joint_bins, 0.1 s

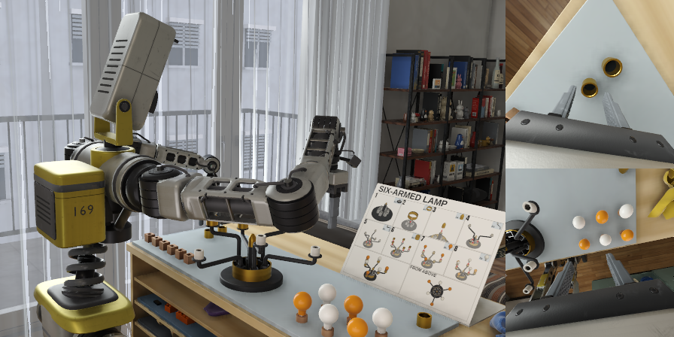R joints 96 70 -73 106 99 -112 36, 390 -350 267, 0 0 -100, 3 -100 0, 60. L joints 89 45 -103 66 -85 77 -126, 544 339 65, 0 0 -100, 56 -83 0, 50. Torso joints 442. Base. Camera -500 -1215 613, 61 77 -18, 79 -62 3

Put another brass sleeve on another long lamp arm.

128 128 128 128 128 128 128 140 127 128 128 128 128 127 128 116 128 128 128 128
